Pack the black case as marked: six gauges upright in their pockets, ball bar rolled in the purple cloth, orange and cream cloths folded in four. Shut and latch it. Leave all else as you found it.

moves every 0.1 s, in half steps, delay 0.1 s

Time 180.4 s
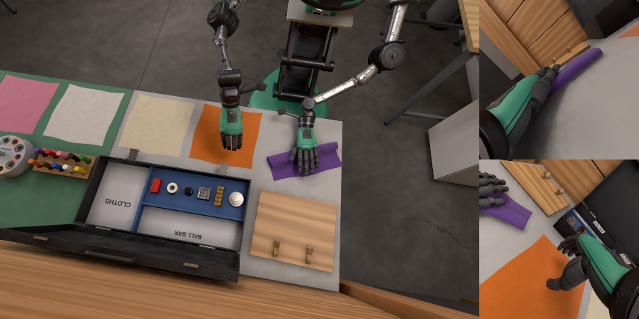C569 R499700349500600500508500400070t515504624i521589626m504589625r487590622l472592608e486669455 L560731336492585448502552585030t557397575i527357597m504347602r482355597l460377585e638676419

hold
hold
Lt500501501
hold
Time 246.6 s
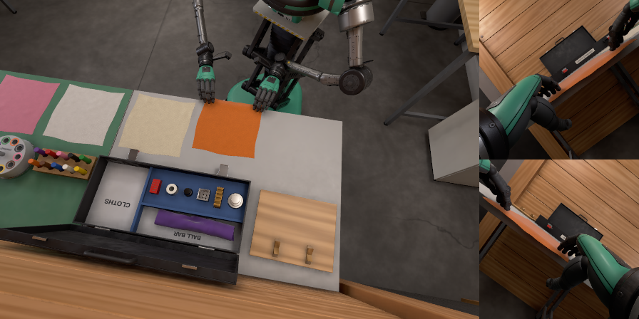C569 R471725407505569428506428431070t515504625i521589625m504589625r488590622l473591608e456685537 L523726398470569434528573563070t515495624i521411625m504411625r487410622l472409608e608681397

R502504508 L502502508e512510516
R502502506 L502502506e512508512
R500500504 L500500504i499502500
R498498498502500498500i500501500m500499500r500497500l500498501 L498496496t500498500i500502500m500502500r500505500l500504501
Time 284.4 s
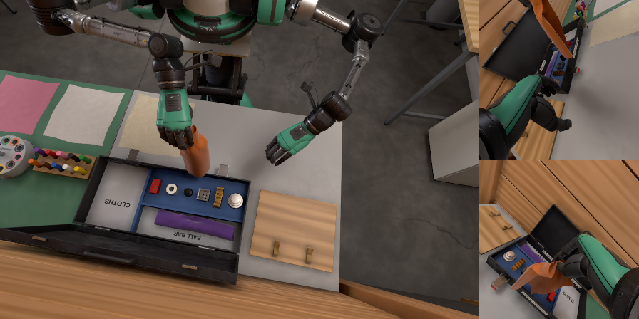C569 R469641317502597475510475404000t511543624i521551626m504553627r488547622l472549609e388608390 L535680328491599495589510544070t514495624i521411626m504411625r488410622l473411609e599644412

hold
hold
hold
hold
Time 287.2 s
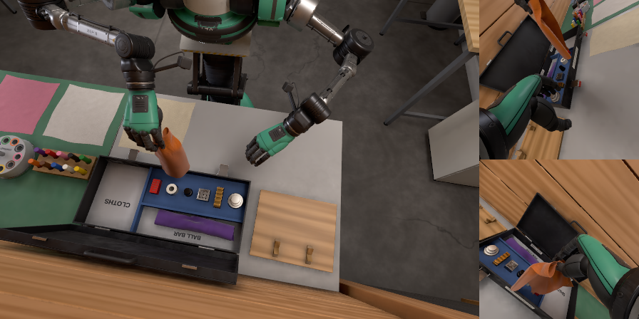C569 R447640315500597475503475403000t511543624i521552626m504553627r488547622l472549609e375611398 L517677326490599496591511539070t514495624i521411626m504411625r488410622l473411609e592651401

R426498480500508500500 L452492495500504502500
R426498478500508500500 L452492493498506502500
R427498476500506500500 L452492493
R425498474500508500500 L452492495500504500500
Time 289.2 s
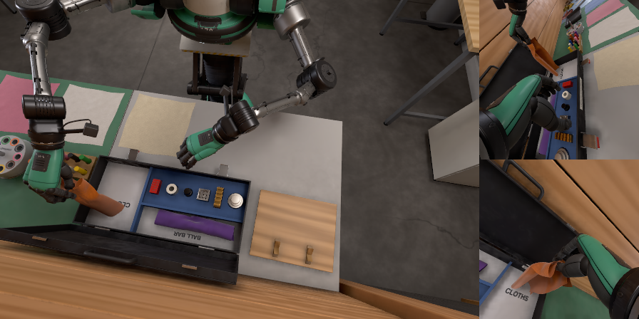C569 R394655286495597476483475405000t512543624i521552626m504553626r488547622l472549609e370622400 L468670320486599496596515524070t514495624i521411626m504411625r488410622l473411609e560655375

R500512500
hold
hold
hold
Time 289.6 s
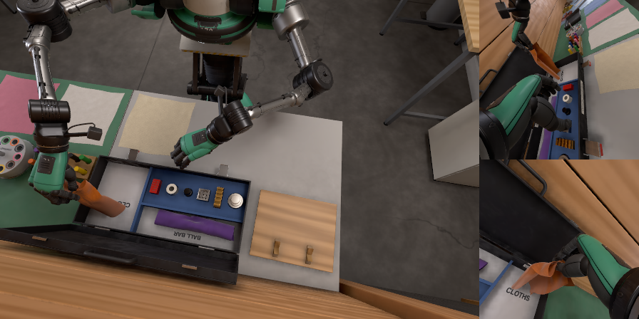C569 R394656285495597476483475405000t512543624i521552626m504553626r488547622l472549609e370623400 L467670320486599496596515524070t514495624i521411626m504411625r488410622l473411609e559655374

hold
hold
hold
hold
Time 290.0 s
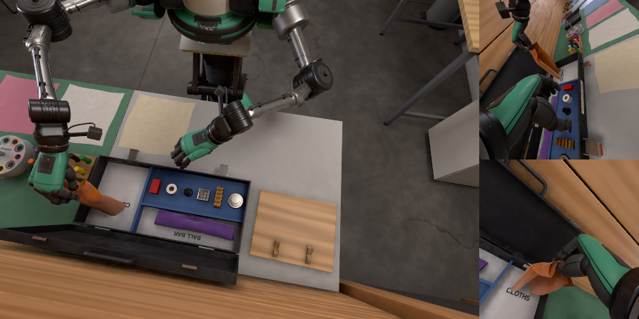C569 R394656285495597476483475405000t512543624i521552626m504553626r488547622l472549609e370623400 L467670320486599496596515524070t514495624i521411626m504411625r488410622l473411609e559655374

hold
hold
hold
hold
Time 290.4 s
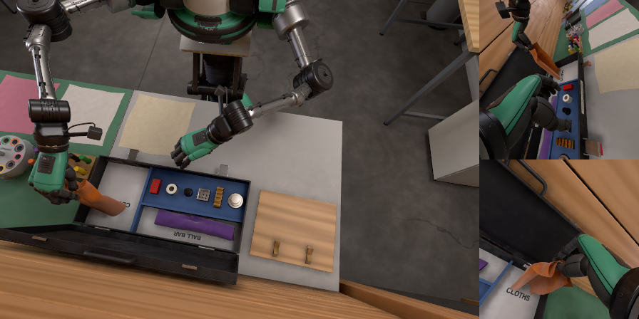C569 R394656285495597476483475405000t512543624i521552626m504553626r488547622l472549609e370623400 L467670320486599496596515524070t514495624i521411626m504411625r488410622l473411609e559655374

hold
hold
hold
hold
hold
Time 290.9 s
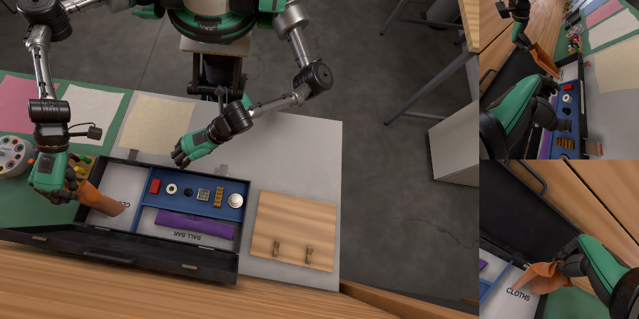C569 R394656285495597476483475405000t512543624i521552626m504553626r488547622l472549609e370623400 L467670320486599496596515524070t514495624i521411626m504411625r488410622l473411609e559655374

hold
hold
R502508506498500498500
R502516514496498498500
R502518522496498500500
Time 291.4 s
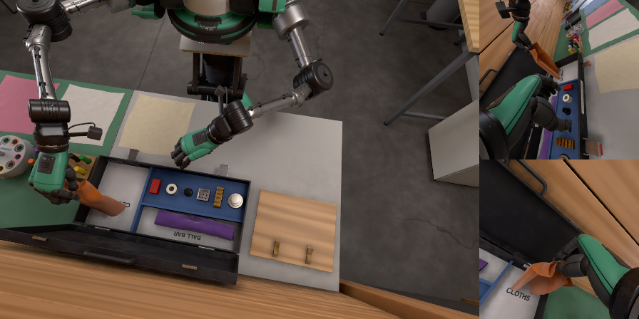C569 R394657286496597475483475405000t512543624i521552626m504553626r488547622l472549609e368623401 L467670320486599496596515524070t514495624i521411626m504411625r488410622l473411609e559655374

R503514526494500502500e479500524
R507512532494500502500
R509510538494500500500
R507510542494500500500
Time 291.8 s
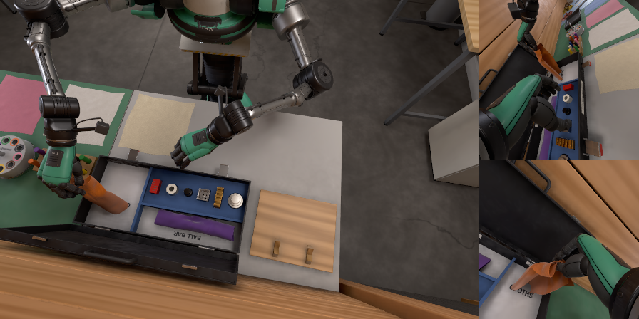C569 R395660291495596471484471406000t512543624i521552626m504553626r488547622l472549609e364624406 L467670320486599496596515524070t514495624i521411626m504411625r488410622l473411609e559655374

R505512542494500500500
R505516540494500502500
R507520540494500502500
R507524538
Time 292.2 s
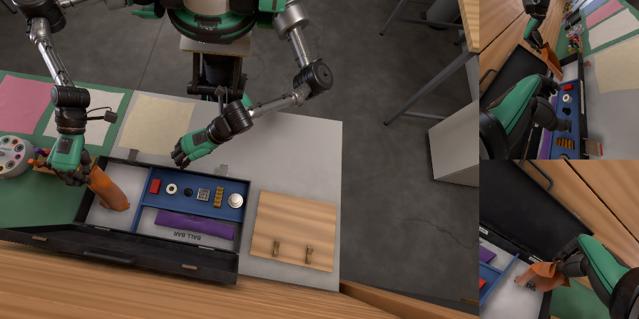C569 R396663299494594467484466407000t512543624i521552626m504553626r488547622l472549609e359627413 L467670320486599496596515524070t514495624i521411626m504411625r488410622l473411609e559655374

R507526536496500500500
R505530534496500500500
R505530534
R505528532
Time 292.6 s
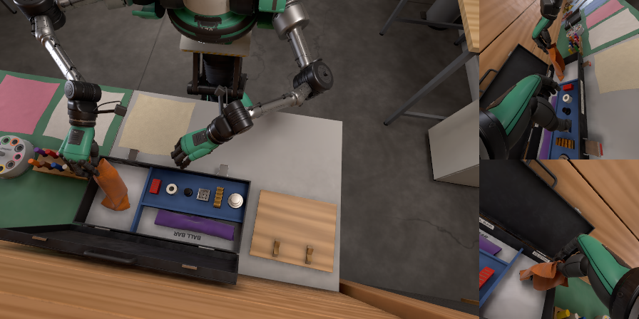C569 R398668306494593463484463408000t512543624i521552626m504553626r488547622l472549609e356629418 L467670320486599496596515524070t514495624i521411626m504411625r488410622l473411609e559655374

R505526528
R503526524502500500500
R504524522
R504522520e496496510
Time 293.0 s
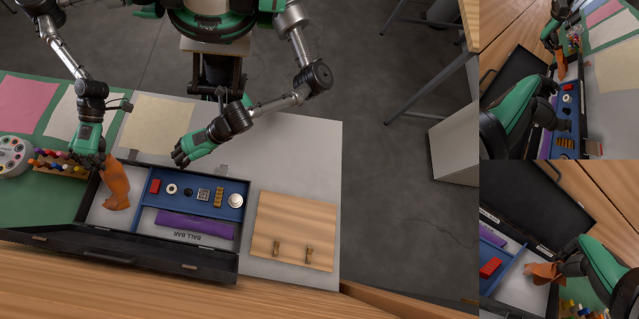C569 R399674312494593464484463408000t512543624i521552626m504553626r488547622l472549609e355631421 L467670320486599496596515524070t514495624i521411626m504411625r488410622l473411609e559655374

R502518518502500498500e496498510
R502510510
R502506504502500500500
hold
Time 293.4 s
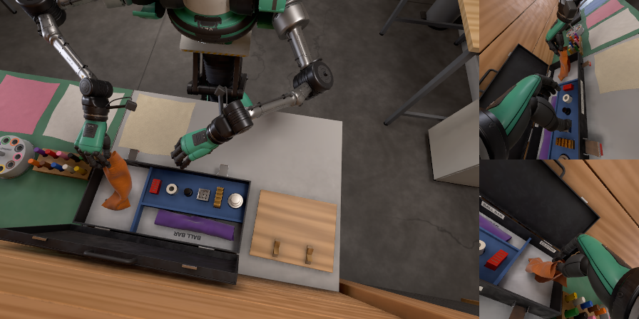C569 R399677315495593465484464408000t512543624i521552626m504553626r488547622l472549609e354631422 L467670320486599496596515524070t514495624i521411626m504411625r488410622l473411609e559655374

R500498500
hold
hold
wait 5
R500490498502500500500t506526488i498482492
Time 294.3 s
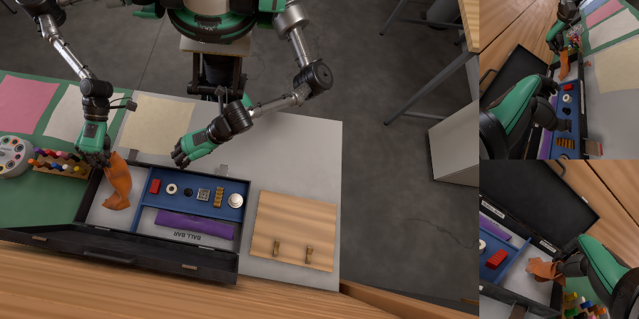C569 R399677315494594465484465408000t512543624i521552626m504553626r488547622l472549609e354631422 L467670320486599496596515524070t514495624i521411626m504411625r488410622l473411609e559655374

R500480496t506522490i498484493m500491495
R500470494502500500500t505519492i498485494m500491496
R500468494504500500500t505517494i499487495m501492497
R498464492506500500500t506516494
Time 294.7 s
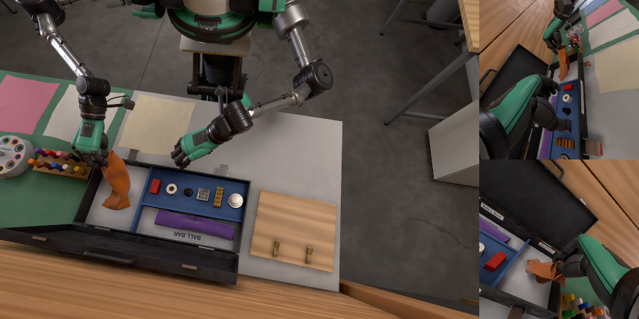C569 R399672314494594467484467407000t511542624i520552626m503553626r488547622l472549609e354630421 L467670320486599496596515524070t514495624i521411626m504411625r488410622l473411609e559655374

R498462492506500500500t506515495i500488496m501493497
R498460492506500498500
R498460494508500498500t504515495i497490496
R498458492508500498500t504514495
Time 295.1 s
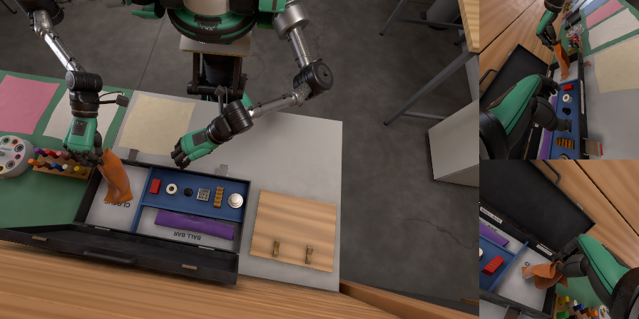C569 R399665312495596471484471406000t512542624i523550626m504553627r488547622l472549609e355627420 L467670320486599496596515524070t514495624i521411626m504411625r488410622l473411609e559655374

R500460494508500500500
R500462494508502500500i498490496
R500464494508500498500e508480488
R498470496508500498500t505513496e508480490
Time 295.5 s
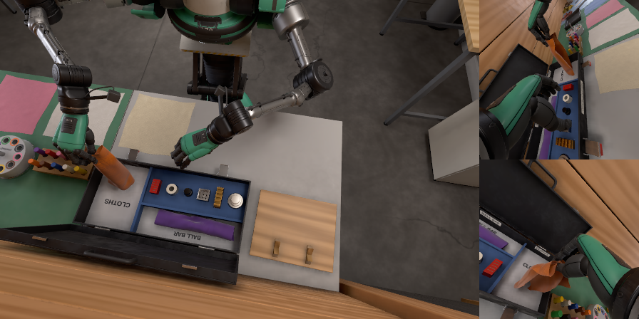C569 R399657311496597477483477404000t511542624i522551626m503553627r488547622l472549609e357624417 L467670320486599496596515524070t514495624i521411626m504411625r488410622l473411609e559655374

R498474498508500500500
R500482500 L500498500
R500494500502500500500
hold
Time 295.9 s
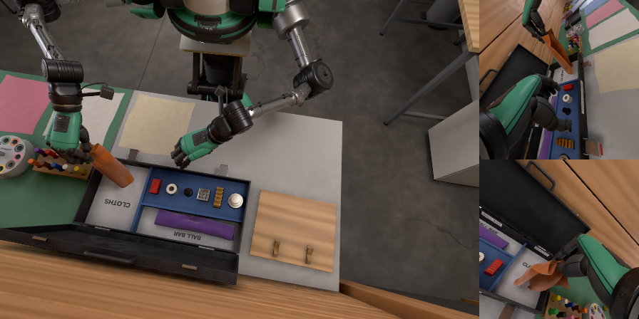C569 R399654311496598481484480403000t511542624i522551626m503553627r488547622l472549609e358622416 L467670320486599496596515524070t514495624i521411626m504411625r488410622l473411609e559655374

hold
hold
hold
hold
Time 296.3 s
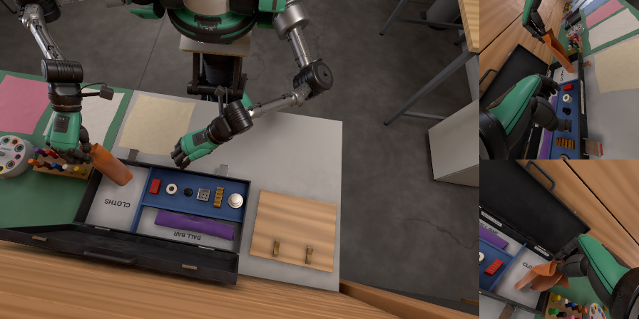C569 R398654311496598481483480403000t511542624i522551626m503553627r488547622l472549609e358622416 L467670320486599496596515524070t514495624i521411626m504411625r488410622l473411609e559655374

hold
hold
hold
hold
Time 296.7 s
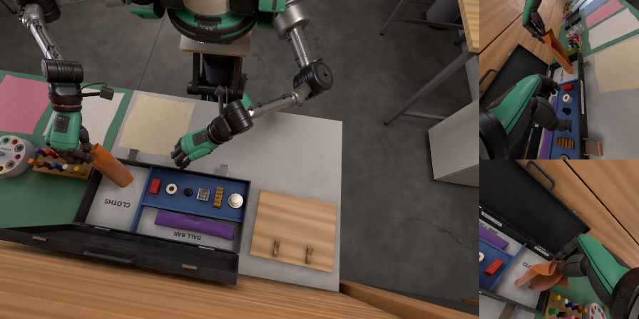C569 R398654311496598481483480403000t511542624i522551626m503553627r488547622l472549609e358622416 L467670320486599496596515524070t514495624i521411626m504411625r488410622l473411609e559655374

hold
hold
hold
hold
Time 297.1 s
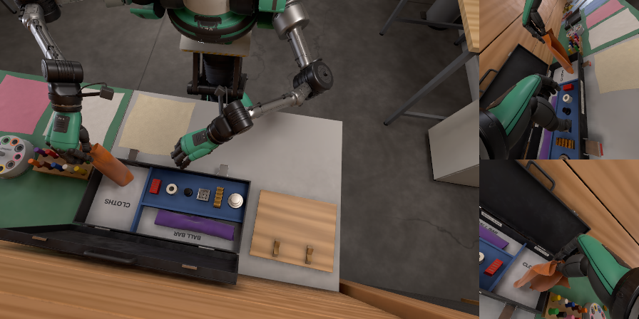C569 R398654311496598481483480403000t511542624i522551626m503553627r488547622l472549609e358622416 L467670320486599496596515524070t514495624i521411626m504411625r488410622l473411609e559655374

hold
hold
R502510502502500498500
R502522504506500498500
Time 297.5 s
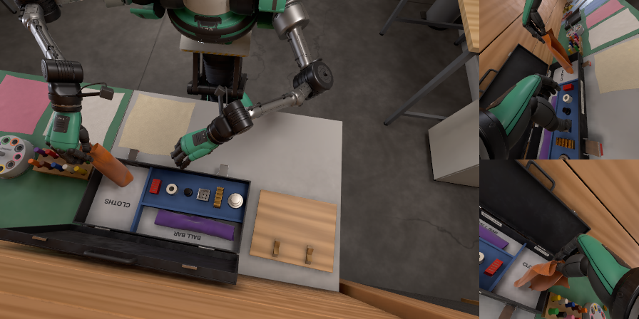C569 R399654311497598481483481403000t511542624i522551626m503553627r488547622l472549609e358622416 L467670320486599496596515524070t514495624i521411626m504411625r488410622l473411609e559655374

R500526502508502498500
R500522496510500498500
R498516484510500498500
R497512470508500498500
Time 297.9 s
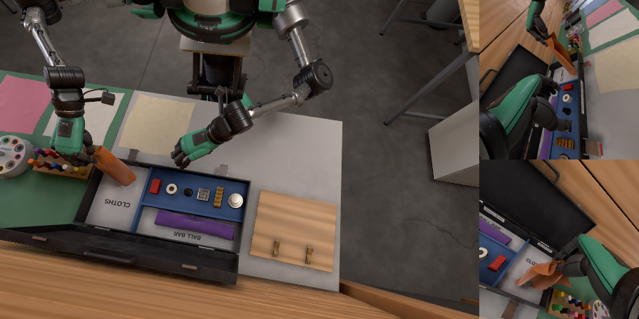C569 R399659310498599487483487402000t511542624i522551626m503553627r488547622l472549609e359623413 L467670320486599496596515524070t514495624i521411626m504411625r488410622l473411609e559655374

R493512458508500498500
R491512454506500500500
R493514454506500500500
R493518458
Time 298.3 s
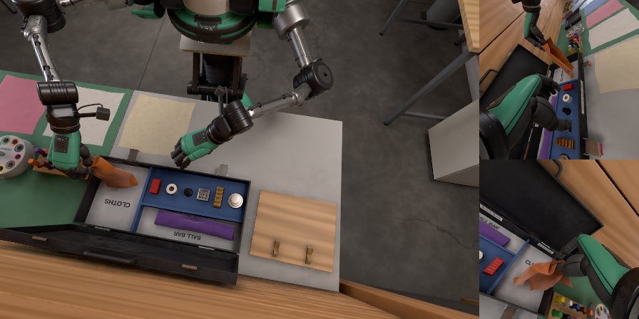C569 R397662302499600492483492402000t511542624i522551626m503553627r488547622l472549609e364623406 L467670320486599496596515524070t514495624i521411626m504411625r488410622l473411609e559655374

R495524462502500500500e523502473
R493526464502500500500e523502475
R495526464
R495526466
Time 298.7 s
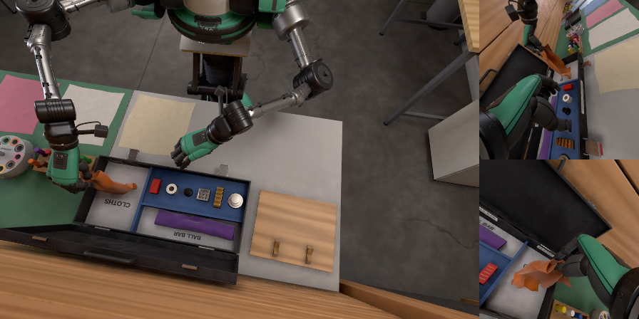C569 R396667294499600495483495402000t511542624i522551626m503553627r488547622l472549609e369624400 L467670320486599496596515524070t514495624i521411626m504411625r488410622l473411609e559655374

R495530470500500500500
R495530472
R495530474
R497528476
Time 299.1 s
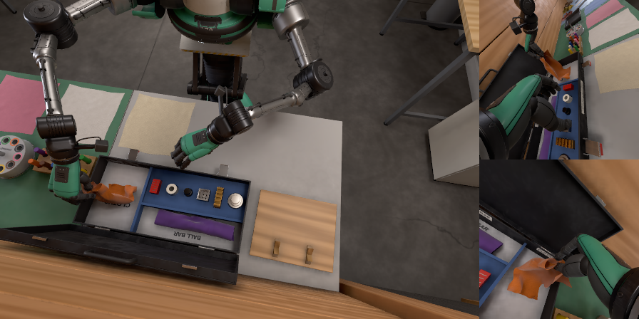C569 R395673288499600495483495402000t511542624i522551626m503553627r488547622l472549609e373627396 L467670320486599496596515524070t514495624i521411626m504411625r488410622l473411609e559655374

R496526478
R496524480
R498524484
R498522488
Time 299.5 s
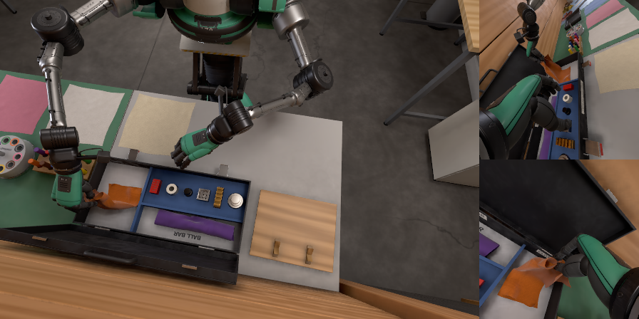C569 R394679284499600495483495402000t511542624i522551626m503553627r488547622l472549609e376629393 L467670320486599496596515524070t514495624i521411626m504411625r488410622l473411609e559655374

R498512492
hold
hold
hold
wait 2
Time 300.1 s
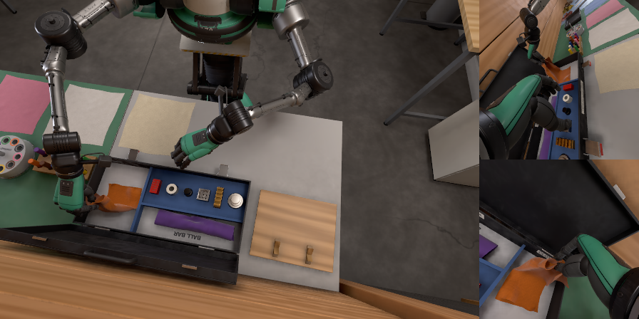C569 R394680283499600495483495402000t511542624i522551626m503553627r488547622l472549609e377630392 L467670320486599496596515524070t514495624i521411626m504411625r488410622l473411609e559655374

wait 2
R502504496
R502510490
R502514486
R502516486496500502500
R500518490494500502500
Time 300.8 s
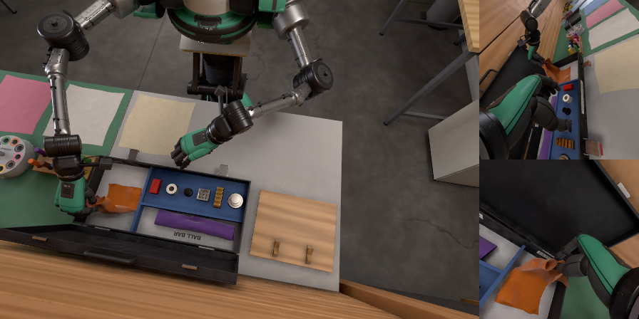C569 R394682281499600495483495402000t511542624i522551626m503553627r488547622l472549609e380632390 L467670320486599496596515524070t514495624i521411626m504411625r488410622l473411609e559655374

R500522494492500502500
R500524498490500502500
R500526504486500502500e480504516
R500526508482500504500
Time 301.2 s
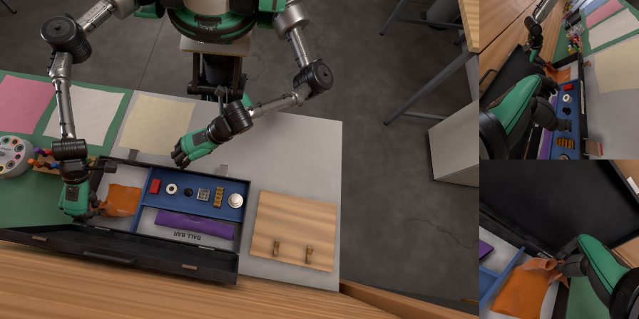C569 R394687279498599489483488402000t511542624i522551626m503553627r488547622l472549609e378634392 L467670320486599496596515524070t514495624i521411626m504411625r488410622l473411609e559655374

R502524512482500504500
R504520516482500502500
R504518520484500502500
R504516522486500502500
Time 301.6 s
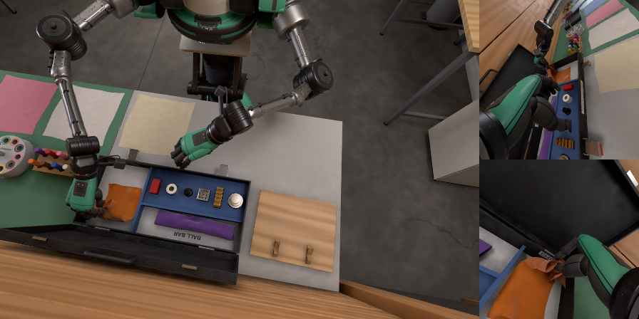C569 R394692281496597476483476405000t511542624i522551626m503553627r488547622l472549609e372635396 L467670320486599496596515524070t514495624i521411626m504411625r488410622l473411609e559655374

R506512522488500502500
R506508522488500502500
R504506522490500502500
R502502514
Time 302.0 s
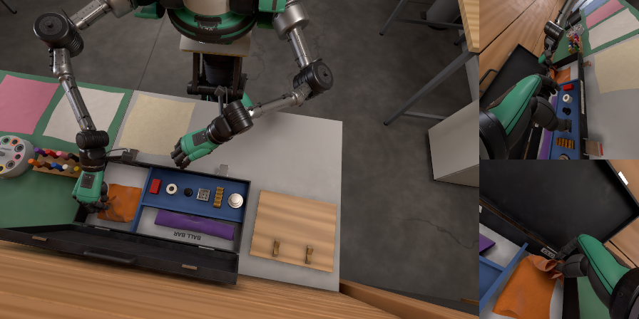C569 R395694285494594468483467407000t511542624i522551626m503553627r488547622l472549609e368638401 L467670320486599496596515524070t514495624i521411626m504411625r488410622l473411609e559655374

hold
hold
hold
hold
R504498508508498498500
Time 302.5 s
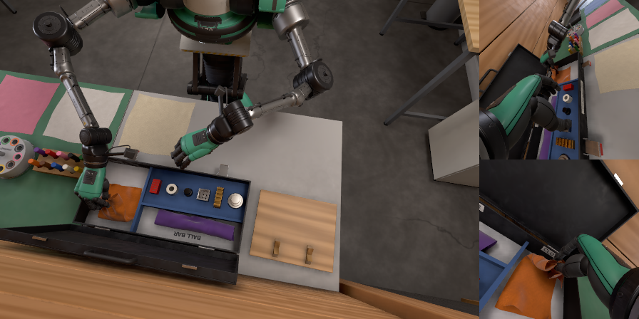C569 R395694286494594466483466408000t511542624i522551626m503553627r488547622l472549609e368638401 L467670320486599496596515524070t514495624i521411626m504411625r488410622l473411609e559655374

R506500514516498496500e502480496
R506500518524498497500
R504502518526500497500
R506504520530500497500
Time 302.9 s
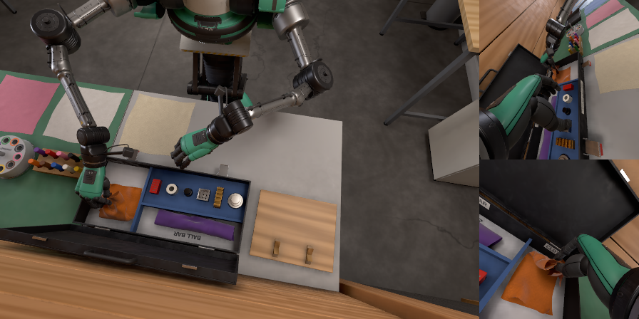C569 R396695290496597478484477404000t511542624i522551626m503553627r488547622l472549609e368634400 L467670320486599496596515524070t514495624i521411626m504411625r488410622l473411609e559655374

R504506522532500495500
R504510522534500495500
R504516522534502495500
R504520520532500495500
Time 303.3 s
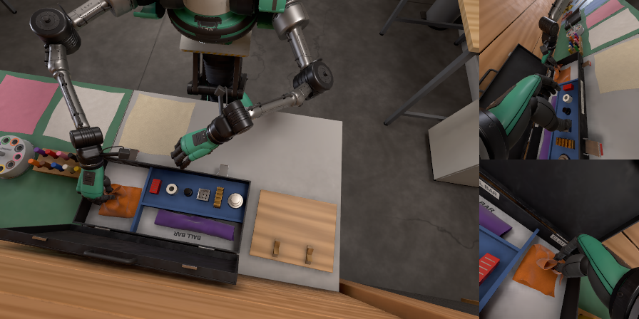C569 R397697295500600499483499401000t511542624i522551626m503553627r488547622l472549609e372633397 L467670320486599496596515524070t514495624i521411626m504411625r488410622l473411609e559655374

R504520518528500495500
R502520516524500497500
R504520514520500498500
R502518512514500498500
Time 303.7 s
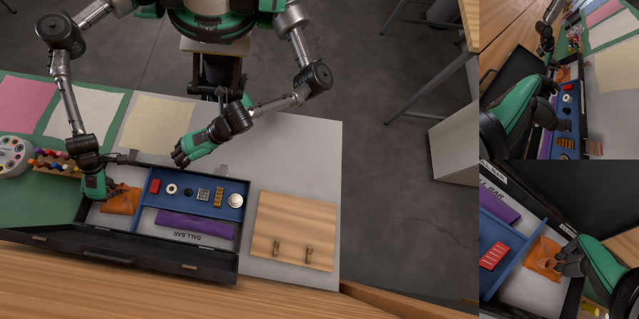C569 R398701299503598518484518403000t511542624i522551626m503553627r488547622l472549609e375635394 L467670320486599496596515524070t514495624i521411626m504411625r488410622l473411609e559655374

R502516510510500498500
R500510506
hold
hold
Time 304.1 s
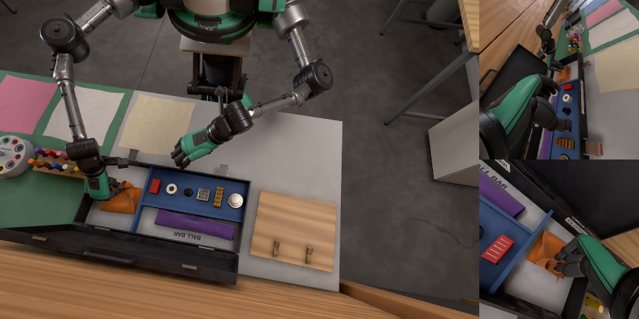C569 R398704301504597524484525404000t511542624i522551626m503553627r488547622l472549609e376636393 L467670320486599496596515524070t514495624i521411626m504411625r488410622l473411609e559655374

hold
R500496498494502502500
R500492494488502502500e490492506
R498492490482500504500e486488512
R498492488480500504500
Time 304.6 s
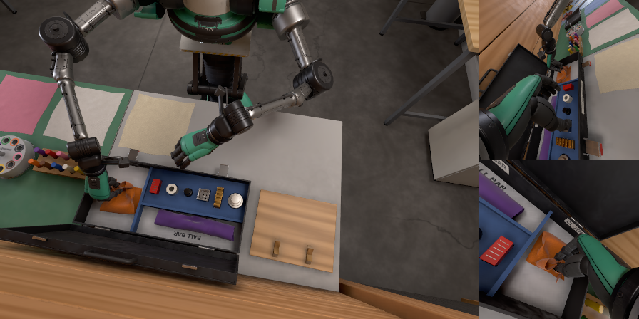C569 R398703299503598519483519403000t511542624i522551626m503553627r488547622l472549609e375634394 L467670320486599496596515524070t514495624i521411626m504411625r488410622l473411609e559655374

R498494488480500504500
R498496490482500502500i498490496m501494497
R498498494488500502500t504509497i499493497m501496497r500502500l500502500
Rt504501499i499500499m501500498r500506500l500506500
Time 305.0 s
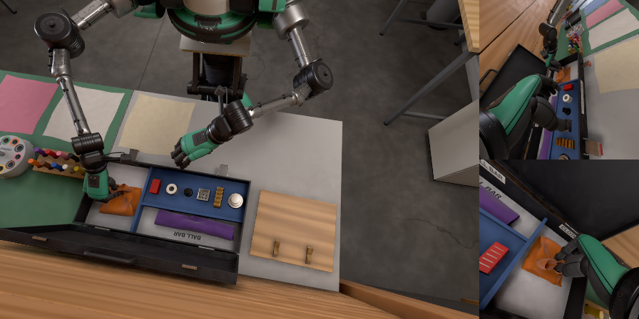C569 R398702297501600506482506402000t511542624i522551626m504553627r488547622l472549609e372634396 L467670320486599496596515524070t514495624i521411626m504411625r488410622l473411609e559655374

Rt503496500i499505500m500502498r500508500l500508500
Rt504495501m500502499r500507500
Rt503495500i499504499l500504500
Rt501498500i500501499
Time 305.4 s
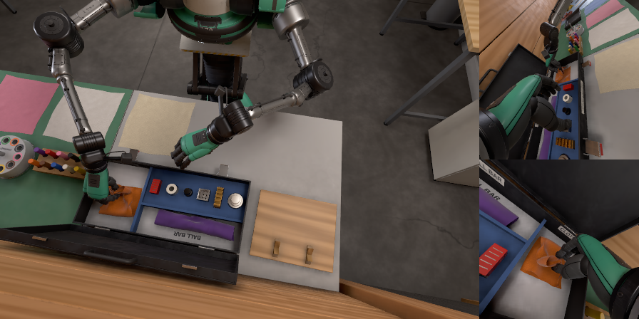C569 R398702296501600505482505402002t515539625i521556626m504555625r488556622l472557609e372634396 L467670320486599496596515524070t514495624i521411626m504411625r488410622l473411609e559655374

hold
Ri500500501
hold
hold
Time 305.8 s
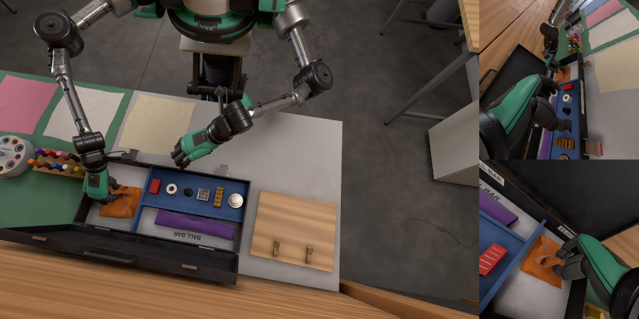C569 R398702297501600505482505402004t515537624i521557626m504556625r488557622l472558609e372634396 L467670320486599496596515524070t514495624i521411626m504411625r488410622l473411609e559655374

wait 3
R500500504t500498500i500502500m500503500r500503500l501503500
R502500506
R500500508t500496500i500505500m500505500r500505500l500505500
R500498506t500498500i500502500m500502500r500502500l500502500
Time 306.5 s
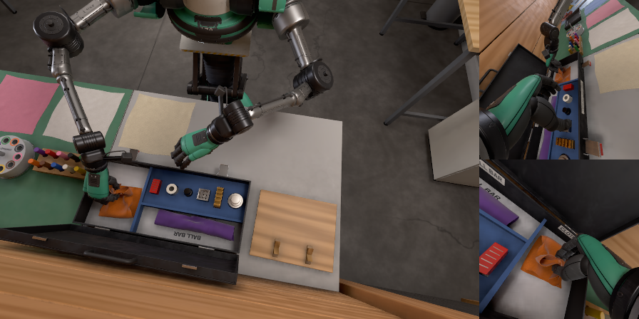C569 R398702297501600505482505402008t515535624i521558626m504559625r488559622l473561609e372634397 L467670320486599496596515524070t514495624i521411626m504411625r488410622l473411609e559655374

R500500506t500495500i500505500m500505500r500505500l500505500
R502500506t500498500i500502500m500502500r500501500l500502500
R502500508t500494500i500505500m500505500r500505500l500505500
R502500508t500498500i500502500m500501500r500502500l500501500
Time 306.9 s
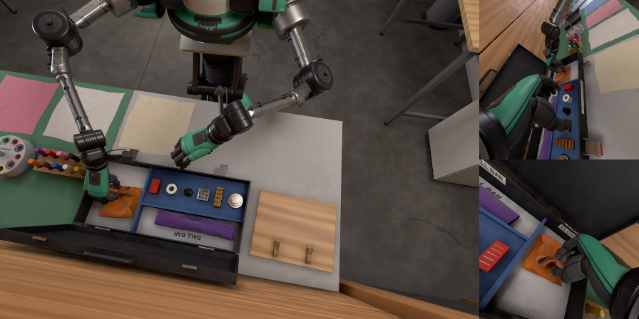C569 R398702298501600505482505402016t515531624i521563626m504563625r488563622l472565609e371634398 L467670320486599496596515524070t514495624i521411626m504411625r488410622l473411609e559655374

R502500506t500494500i500506500m500505500r500506500l500505500
R502502506t500498500i500502500m500502500r500502500l500502500
R500502506t500494500i500506500m500506500r500506500l500506500
R500500506
